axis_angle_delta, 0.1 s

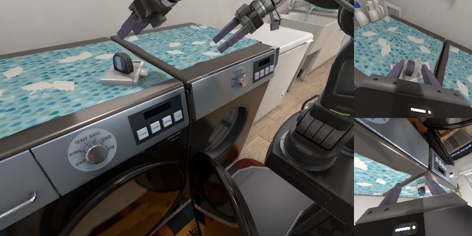R 448 183 1093, 45 54 -71, -80 59 -6, 78. L 590 464 1142, 73 26 -63, 33 -94 -1, 56. Camera 27 742 1304, 58 -50 -64, -64 -77 3

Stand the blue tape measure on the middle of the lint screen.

right position: 0.0 0.0 0.0
left position: -0.3 0.3 -0.1; rotation: 0.83 0.51 0.20 0.8
